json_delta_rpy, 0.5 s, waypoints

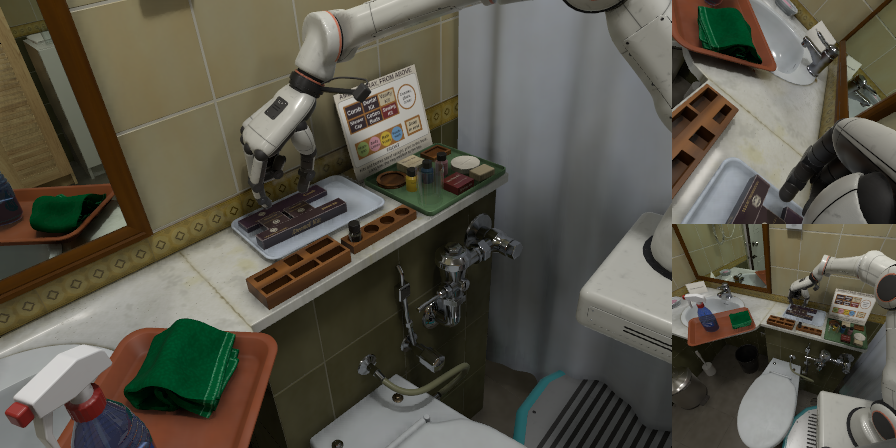R 680 366 90, 14 -4 -99, 21 98 -1, 36, tips 22 27 176, 22 106 178, 9 62 105, -14 57 94, -30 55 84. Base. Camera -34 878 577, 63 -55 -55, -71 -69 -12

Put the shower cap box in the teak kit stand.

{"arm": {"position": {"x": 41.9, "y": 11.6, "z": -34.2}, "rotation": {"roll": -0.3, "pitch": -3.3, "yaw": 1.8}, "thumb": {"thumb_x": 0.1, "thumb_y": -0.2, "thumb_z": 0.0}, "index": {"index_x": 0.0, "index_y": 0.1, "index_z": 0.0}, "middle": {"middle_x": 0.0, "middle_y": 0.2, "middle_z": -0.4}, "ring": {"ring_x": -0.1, "ring_y": 0.6, "ring_z": -0.5}, "little": {"little_x": 0.3, "little_y": 0.0, "little_z": -0.1}}, "base": {"forward": -0.3, "left": 0.0, "turn_left": 0.0}}
